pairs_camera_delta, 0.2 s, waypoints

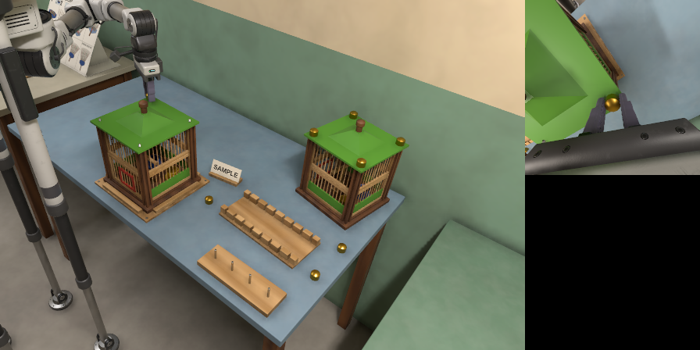R -352 -249 1292, -7 78 63, -48 -58 66, 25. Base. Camera 889, 7 -78 -63

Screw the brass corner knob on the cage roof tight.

position x=+1 y=+1 z=+1 rotation rx=-1.9 ry=+22.2 rz=+17.9 grip=-11 | base forward=+0 left=+0 turn_left=+0.0
